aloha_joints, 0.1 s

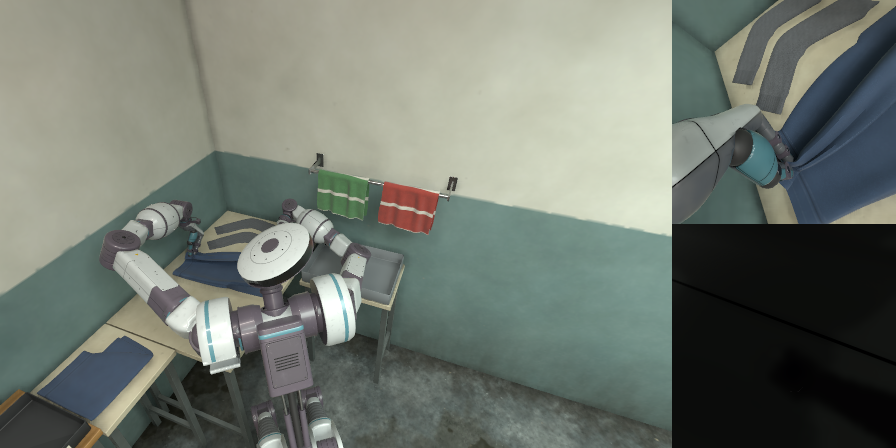R joints 100 30 -56 76 135 -110 -83, 678 -85 885, -42 32 -85, -67 52 53, 0, tips 21 45 154, 31 62 155, 7 61 154. L joints -32 142 53 75 111 -67 -5, 844 314 862, -41 32 -85, -72 46 52, 0, tips 21 -43 154, 29 -63 155, 8 -61 153. Torso joints 289. Base. Camera -724 63 2093, 77 -25 -59, -30 -95 1
[-0.560, 2.475, 0.923, 1.316, 1.943, -1.176, -0.093, 0.00, 0.021, -0.043, 0.154, 0.029, -0.063, 0.155, 0.008, -0.061, 0.153, 1.744, 0.529, -0.972, 1.327, 2.355, -1.919, -1.451, 0.00, 0.021, 0.045, 0.154, 0.031, 0.062, 0.155, 0.007, 0.061, 0.154, 0.289, 0.000, 0.000, 0.000]

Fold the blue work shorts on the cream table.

[-0.560, 2.475, 0.923, 1.315, 1.943, -1.176, -0.095, 0.00, 0.026, -0.083, 0.136, 0.028, -0.037, 0.143, 0.007, -0.052, 0.148, 1.745, 0.530, -0.972, 1.328, 2.356, -1.918, -1.450, 0.00, 0.025, 0.082, 0.137, 0.028, 0.038, 0.143, 0.007, 0.050, 0.148, 0.289, 0.000, 0.000, 0.000]
